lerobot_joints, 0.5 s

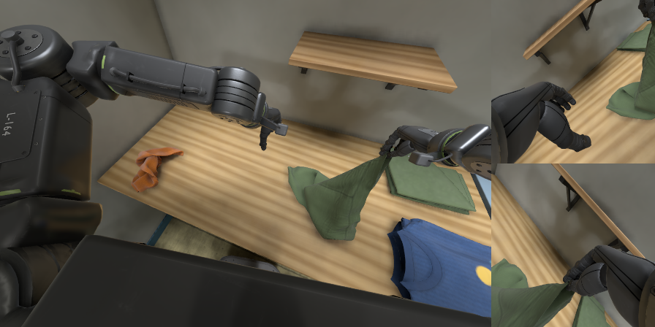R joints 134 88 -127 138 60 -63 54, 440 -294 318, 17 1 -99, 98 7 17, 0, tips 9 35 104, 19 40 105, 4 48 106, -11 38 102, -24 40 92. L joints 106 34 -96 128 63 -69 84, 438 1 322, 1 -12 -99, -94 34 -5, 56, tips 12 -5 104, 18 -74 106, 3 -73 106, -11 -74 102, -23 -75 92. Torso joints 784. Base. Head 10 55. Camera 124 11 643, 56 10 -82, 18 -98 0
{"right_j1.pos": 134.1, "right_j2.pos": 88.4, "right_j3.pos": -126.9, "right_j4.pos": 138.4, "right_j5.pos": 60.1, "right_j6.pos": -62.9, "right_j7.pos": 53.6, "right_grip.pos": 0, "right_thumb_x.pos": 8.6, "right_thumb_y.pos": 35.3, "right_thumb_z.pos": 104.4, "right_index_x.pos": 19.0, "right_index_y.pos": 40.4, "right_index_z.pos": 104.9, "right_middle_x.pos": 4.3, "right_middle_y.pos": 47.5, "right_middle_z.pos": 105.8, "right_ring_x.pos": -10.7, "right_ring_y.pos": 38.5, "right_ring_z.pos": 102.0, "right_little_x.pos": -23.5, "right_little_y.pos": 39.9, "right_little_z.pos": 91.9, "left_j1.pos": 105.9, "left_j2.pos": 34.4, "left_j3.pos": -96.3, "left_j4.pos": 128.1, "left_j5.pos": 63.1, "left_j6.pos": -69.2, "left_j7.pos": 83.9, "left_grip.pos": 69, "left_thumb_x.pos": 12.0, "left_thumb_y.pos": -4.8, "left_thumb_z.pos": 104.3, "left_index_x.pos": 17.9, "left_index_y.pos": -73.6, "left_index_z.pos": 105.6, "left_middle_x.pos": 3.0, "left_middle_y.pos": -72.8, "left_middle_z.pos": 105.5, "left_ring_x.pos": -10.6, "left_ring_y.pos": -73.7, "left_ring_z.pos": 102.5, "left_little_x.pos": -23.3, "left_little_y.pos": -75.1, "left_little_z.pos": 91.7, "t1.pos": 784.1, "forward.pos": 0.0, "left.pos": 0.0, "turn_left.pos": 0.0, "pan.pos": 10.1, "tilt.pos": 55.1}

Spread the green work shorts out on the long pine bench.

{"right_j1.pos": 112.8, "right_j2.pos": 82.8, "right_j3.pos": -122.4, "right_j4.pos": 130.7, "right_j5.pos": 38.2, "right_j6.pos": -51.7, "right_j7.pos": 68.1, "right_grip.pos": 0, "right_thumb_x.pos": 16.2, "right_thumb_y.pos": 63.6, "right_thumb_z.pos": 90.1, "right_index_x.pos": 15.0, "right_index_y.pos": 24.5, "right_index_z.pos": 96.6, "right_middle_x.pos": 4.3, "right_middle_y.pos": 37.7, "right_middle_z.pos": 101.1, "right_ring_x.pos": -10.6, "right_ring_y.pos": 38.7, "right_ring_z.pos": 101.8, "right_little_x.pos": -23.5, "right_little_y.pos": 39.8, "right_little_z.pos": 91.9, "left_j1.pos": 104.8, "left_j2.pos": 24.7, "left_j3.pos": -104.4, "left_j4.pos": 129.5, "left_j5.pos": 55.6, "left_j6.pos": -69.3, "left_j7.pos": 101.7, "left_grip.pos": 69, "left_thumb_x.pos": 12.2, "left_thumb_y.pos": -4.1, "left_thumb_z.pos": 104.4, "left_index_x.pos": 18.0, "left_index_y.pos": -74.3, "left_index_z.pos": 105.5, "left_middle_x.pos": 3.0, "left_middle_y.pos": -72.9, "left_middle_z.pos": 105.5, "left_ring_x.pos": -11.2, "left_ring_y.pos": -73.1, "left_ring_z.pos": 102.3, "left_little_x.pos": -23.5, "left_little_y.pos": -74.9, "left_little_z.pos": 92.2, "t1.pos": 784.3, "forward.pos": -0.1, "left.pos": -0.1, "turn_left.pos": 0.0, "pan.pos": 10.1, "tilt.pos": 55.0}
